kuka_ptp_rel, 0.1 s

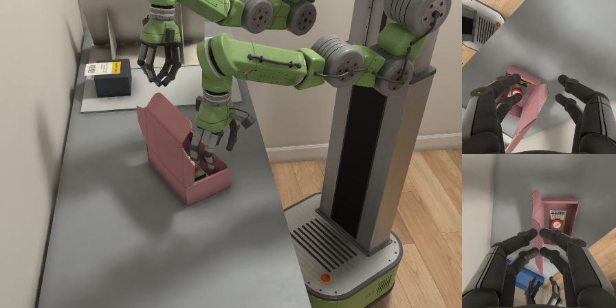R joints -1 7 89 33 127 151 -56, 586 -148 275, 24 16 -96, -97 3 -24, 2, tips 18 -10 147, 18 9 146, -18 8 147, -18 -8 146. L joints -8 20 80 13 126 145 -25, 593 112 213, 2 -6 -100, 91 41 -1, 60, tips 18 38 147, 18 -38 146, -18 -38 146, -18 37 146. Torso joints 704. Base. Camera 1112 911 987, -45 -63 -63, -82 58 0

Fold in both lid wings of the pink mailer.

R: PTP_REL {A1 3.48, A2 3.05, A3 -2.27, A4 -2.59, A5 2.63, A6 0.91, A7 -2.68}
R: GRIP(11.1)
R: SET_thumb({thumb_x 0.0, thumb_y -4.4, thumb_z 0.1})
R: SET_index({index_x 0.0, index_y 5.6, index_z 0.1})
R: SET_middle({middle_x 0.0, middle_y 5.3, middle_z 0.1})
R: SET_ring({ring_x 0.0, ring_y -5.3, ring_z -0.1})
L: PTP_REL {A1 0.67, A2 -0.22, A3 -0.54, A4 1.06, A5 2.47, A6 -0.87, A7 -1.64}
L: GRIP(54.3)
L: SET_thumb({thumb_x 0.0, thumb_y 3.7, thumb_z 1.1})
L: SET_index({index_x 0.0, index_y -5.3, index_z 1.1})
L: SET_middle({middle_x 0.0, middle_y -5.5, middle_z 1.1})
L: SET_ring({ring_x 0.0, ring_y 5.4, ring_z 1.0})
